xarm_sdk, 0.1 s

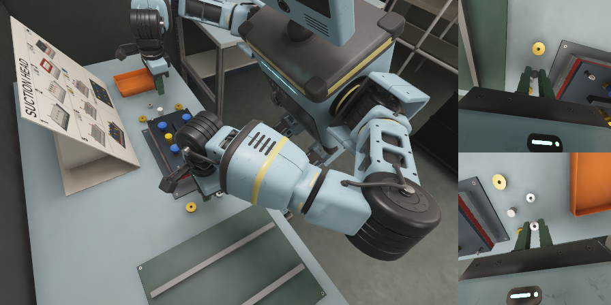R 471 -229 66, 0 -1 -100, 0 -100 1, 17. L 509 176 51, 0 0 -100, 1 -100 0, 17. Base. Camera 627 440 589, -34 -50 -79, -86 50 6
right.set_servo_cartesian([470.7, -228.9, 66.2, 179.7, 0.1, 0.3])
right.set_gripper_position(129)
left.set_servo_cartesian([508.6, 176.4, 51.4, -179.8, 0.2, 0.3])
left.set_gripper_position(129)
base.move(0.0, 0.0, 0.0)

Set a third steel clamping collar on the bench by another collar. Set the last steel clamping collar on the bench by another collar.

right.set_servo_cartesian([470.8, -230.0, 28.6, 179.8, 0.1, 0.3])
right.set_gripper_position(61)
left.set_servo_cartesian([508.5, 176.7, 22.8, -179.8, 0.1, 0.3])
left.set_gripper_position(64)
base.move(0.1, -0.1, 0.0)
